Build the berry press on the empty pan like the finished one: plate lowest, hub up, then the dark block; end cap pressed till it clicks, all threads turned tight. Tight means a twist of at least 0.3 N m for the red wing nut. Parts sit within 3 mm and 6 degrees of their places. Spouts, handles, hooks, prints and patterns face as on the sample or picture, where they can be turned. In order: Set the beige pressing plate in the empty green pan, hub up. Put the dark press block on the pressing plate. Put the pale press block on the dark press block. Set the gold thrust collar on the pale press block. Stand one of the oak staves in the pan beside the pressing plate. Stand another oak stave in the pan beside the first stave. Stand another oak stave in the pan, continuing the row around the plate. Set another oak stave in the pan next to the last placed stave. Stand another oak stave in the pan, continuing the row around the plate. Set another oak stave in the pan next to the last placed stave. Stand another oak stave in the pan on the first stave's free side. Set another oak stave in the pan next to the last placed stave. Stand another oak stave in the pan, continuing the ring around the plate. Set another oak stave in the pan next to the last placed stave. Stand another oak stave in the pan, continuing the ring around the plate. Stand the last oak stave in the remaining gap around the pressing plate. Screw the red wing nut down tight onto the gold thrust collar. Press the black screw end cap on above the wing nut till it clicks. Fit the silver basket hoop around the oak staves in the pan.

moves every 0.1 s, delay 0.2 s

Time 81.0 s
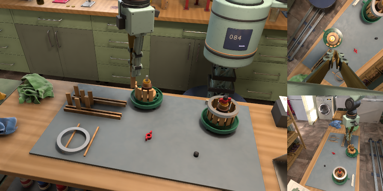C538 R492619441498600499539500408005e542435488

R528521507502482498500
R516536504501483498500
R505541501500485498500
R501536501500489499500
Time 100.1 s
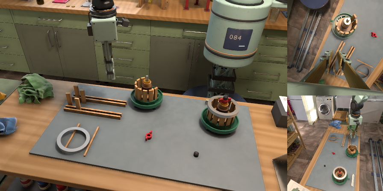C538 R464633456502600501511500401022e520451494

R450509488499508503500
R460513490499507503500
R475520493499506502500
R489525497499504502500
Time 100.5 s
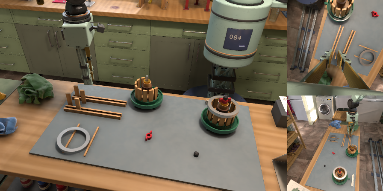C538 R443635451502600501500501400022e510463494

R496524499
R499520500
R500513500
R500508500
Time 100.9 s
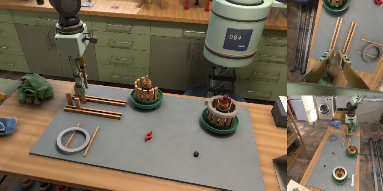C538 R438645449502600500495500400022e504473492

hold
hold
hold
R501500500500500500478
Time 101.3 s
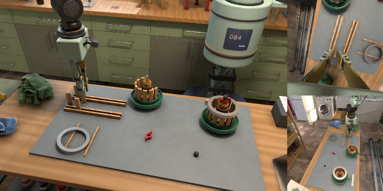C538 R438648449501600500495500400022e503475492

hold
hold
hold
hold
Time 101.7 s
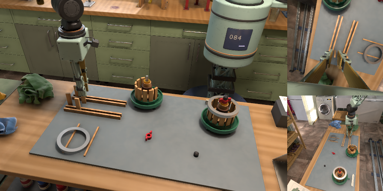C538 R438648449500600500495500400019e504475492

hold
hold
hold
R500499500
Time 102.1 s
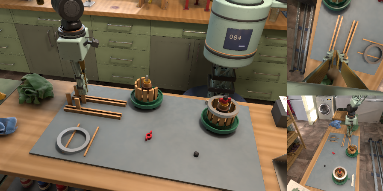C538 R438648449500600500495500400006e504475492

R500494500
R500487500
R502476501
R507468502500501500500
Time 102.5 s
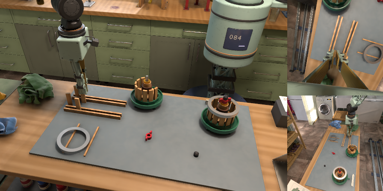C538 R438646449500600500495500400005e504474492

R520465504
R534468507501502500500
R544476509
R549481511501502498500
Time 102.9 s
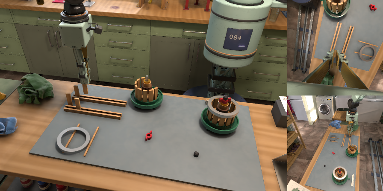C538 R443634451499600499494499400005e509464494

R551486511
R551486511501501497500
R550486511501501498500
R550485511501502498500
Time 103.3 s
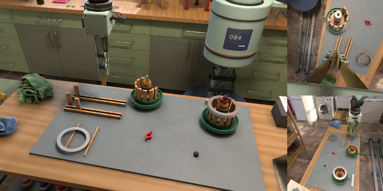C538 R463626455498600499491499400005e521448496

R550486511
R550486511502502497500
R550487510
R549489510501502498500
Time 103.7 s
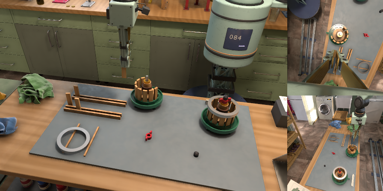C538 R484620459498600499489498401005e533436498

R542501509
R533516508501502498500
R518532504
R508540501500501498500
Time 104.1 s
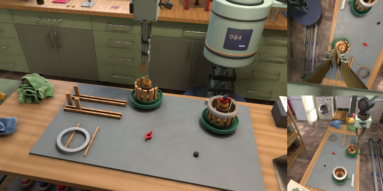C538 R503618463498600499487499401005e544427499

R502537500500501499500
R500527501
R500515501
R500509500
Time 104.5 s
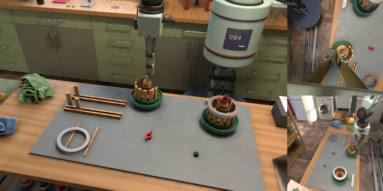C538 R506632464501600501485501401005e538436492

R501504500500501500500
hold
hold
hold
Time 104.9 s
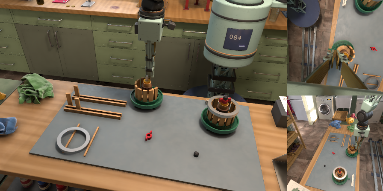C538 R506636464500600500484500401005e535440490

hold
R500503500
R501506500
R501510500
R501511500
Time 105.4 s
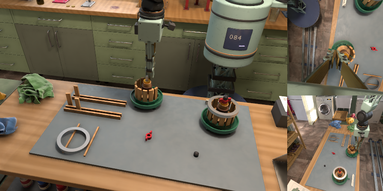C538 R507637464500600500484500401005e535440489

R500510500
R500508500
hold
R500502500
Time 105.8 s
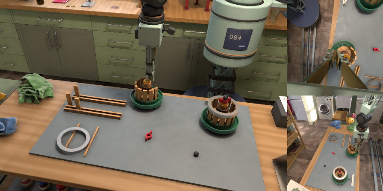C538 R507641464500600500484500401005e533443487

hold
hold
R500501500500500500510
R500501500500500500508
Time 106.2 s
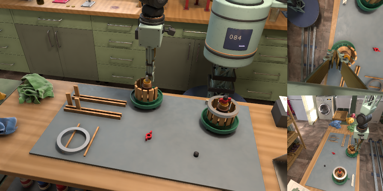C538 R507641464500600500484500401005e533444487

hold
hold
hold
R500500500
R500497500
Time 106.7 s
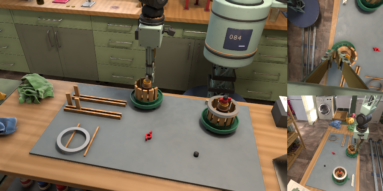C538 R507642464500600500484500401014e533444487

R500491500
R500479500
R499466500
R493460498500501500508
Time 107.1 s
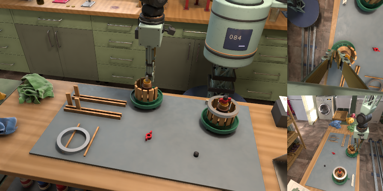C538 R507640464500600500484500401014e533443487

R483463493
R470478487500501499500
R457494482500501499500
R449507480
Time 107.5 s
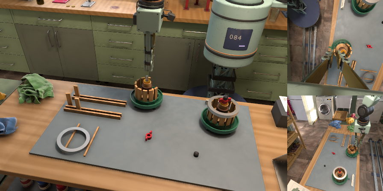C538 R504625463499600500483500401014e540433494

R447512478500501500500
R447512479
R447513478499501502500
R447513479499502502500
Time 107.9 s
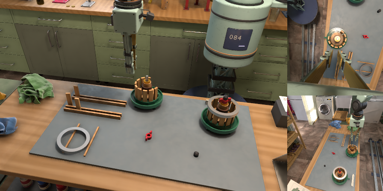C538 R487625457501600500482501402022e531440494

R447512479
R447513478499501502500
R447513478
R449513479499501502500
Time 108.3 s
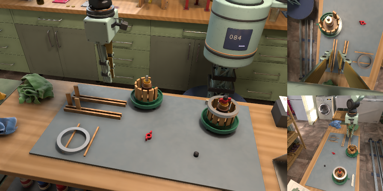C538 R466629448502600501480501402022e520453491

R451514481
R461518484498501503500
R476523490
R489525495
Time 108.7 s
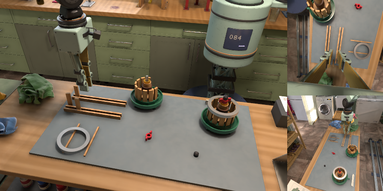C538 R442634438503600501479502402022e510469487

R496525498
R499520500
R501514500
R500507500
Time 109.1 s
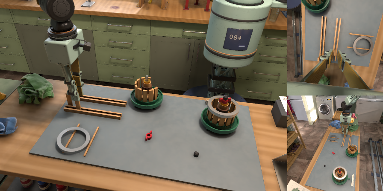C538 R435643436502600500478501402022e505479485

hold
R500500500
hold
hold
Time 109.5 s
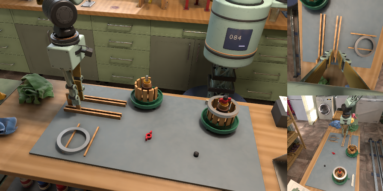C538 R435648436500600500478500402022e505481485

R500500500500500500478
hold
hold
hold
hold
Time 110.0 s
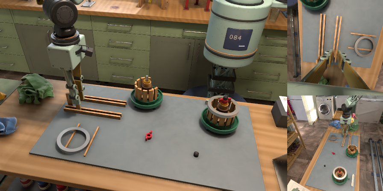C538 R435648436500600499478500402022e505481485

hold
hold
hold
R500497500
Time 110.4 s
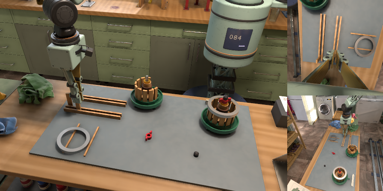C538 R435648436500600499478500402006e505481485

R500492500
R501481500500501500500
R504469501501503500500
R514462505501504500500
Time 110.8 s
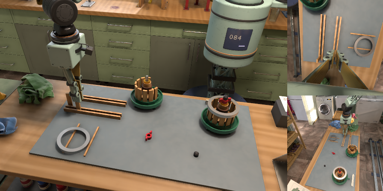C538 R435646436500600499478499402005e505480485

R528464510501505499500
R540469513500506499500
R546475515501506499500
R549479516501506498500
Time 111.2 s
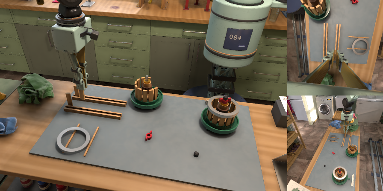C538 R441633438499600499473499404005e511466488

R549481516501506497500
R549480517501505497500
R549480516502505497500
R549481516502506498500
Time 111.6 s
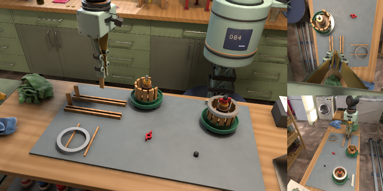C538 R463622445498600498464498407005e524449492

R548481516502506498500
R549481517501505497500
R549481517501505497500
R549486517501506497500
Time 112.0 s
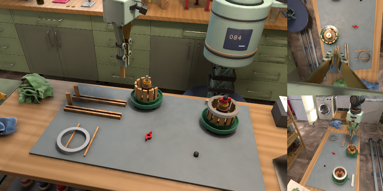C538 R483614452498600499456498410005e536435496

R550495516501507498500
R544511514501508498500
R535529512501508498500
R521543507501508498500
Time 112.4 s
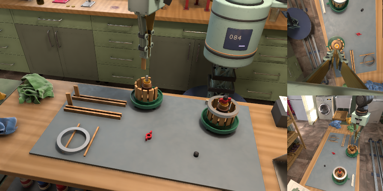C538 R504610458498600499448498414005e548424500

R510549503501507498500
R503545501500505499500
R500534500500503500500
R500522501499502500500
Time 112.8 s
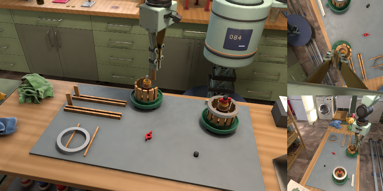C538 R512627461500600501439501421005e545431492

R500513500
R500506501
R500502500
R500501500500501501500
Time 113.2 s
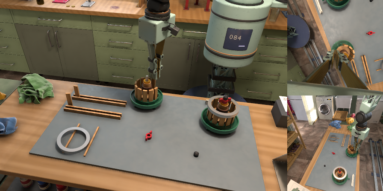C538 R512636461501600500437500422005e539439487

hold
R500499500500500500500
hold
R500500500
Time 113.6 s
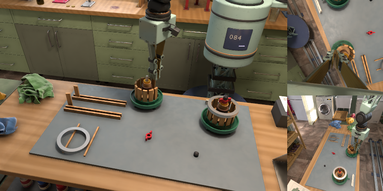C538 R512636461500600500437499423005e538439486

hold
hold
R500503500
R501506500
R500510500
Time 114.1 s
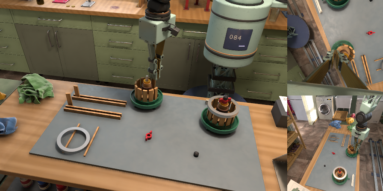C538 R512636461500600500437500422005e538439487

R500511501
R500510500
R500507500
hold
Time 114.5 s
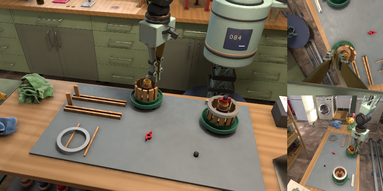C538 R512640461500600500437500422005e537442485

hold
R500501500500500500510
R500501500500500500508
hold
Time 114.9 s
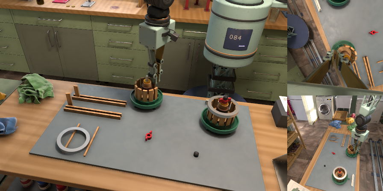C538 R512641461500600500437500422005e536443484

hold
hold
R500495500
R500488500
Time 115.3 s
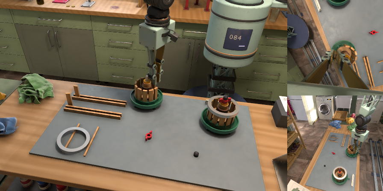C538 R512641461500600500437500422014e536444484

R500475500500498500500
R498465500500496500508
R491461500501493500500
R481465499501492500500
